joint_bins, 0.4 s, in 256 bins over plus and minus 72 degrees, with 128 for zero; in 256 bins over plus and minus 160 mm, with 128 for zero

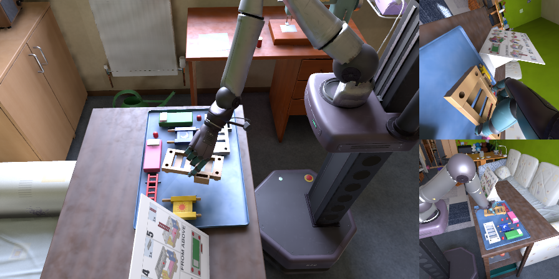R joints 30 57 36 117 -46 -20 -58, 523 123 73, 52 -2 -86, 16 98 8, 54, tips 15 -1 125, 15 92 126, 6 44 66, -10 40 59, -21 40 53. Torso joints 741. Base. Camera 478 681 872, -1 -63 -77, -100 2 -1

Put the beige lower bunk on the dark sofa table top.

116 135 117 119 169 90 114 105 128 128 128 128 128 128 128 129 126 128 128 128 128 129 127 128 128 128 128
